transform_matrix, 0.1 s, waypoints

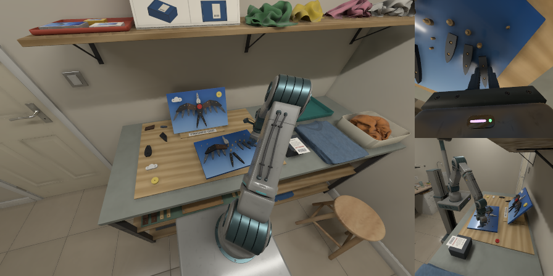R 489 -300 868, 0 0 -100, 65 -76 0, 16. Base. Head -14 47. Camera 0 130 1543, 66 -17 -73, -25 -97 0
matrix: 0.763 0.647 -0.002 0.489 0.647 -0.763 0.004 -0.300 0.001 -0.005 -1.000 0.868; gripper: 0.016
base: 0.000 0.000 0.000
head: -0.253 0.821

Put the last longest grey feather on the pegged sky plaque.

matrix: 0.763 0.646 -0.004 0.489 0.646 -0.763 0.004 -0.300 0.000 -0.005 -1.000 0.865; gripper: 0.000
base: 0.000 0.000 0.001
head: -0.252 0.822
